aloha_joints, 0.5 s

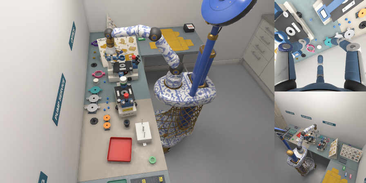R joints 18 28 3 71 -2 80 -44, 559 -149 1161, 1 -2 -100, 88 48 0, 64, tips 0 -40 147, 35 20 147, -35 20 147. Torso joints 591. Base. Camera 524 1031 2093, -10 -66 -75, -99 14 0
[0.321, 0.497, 0.056, 1.240, -0.039, 1.391, -0.766, 0.45, 0.000, -0.040, 0.147, 0.035, 0.020, 0.147, -0.035, 0.020, 0.147, 0.591, 0.000, 0.000, 0.000]

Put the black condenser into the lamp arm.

[0.078, 0.331, 0.108, 1.391, -0.070, 1.405, -0.425, 0.45, 0.000, -0.040, 0.147, 0.035, 0.020, 0.147, -0.035, 0.020, 0.147, 0.591, 0.000, 0.000, 0.000]
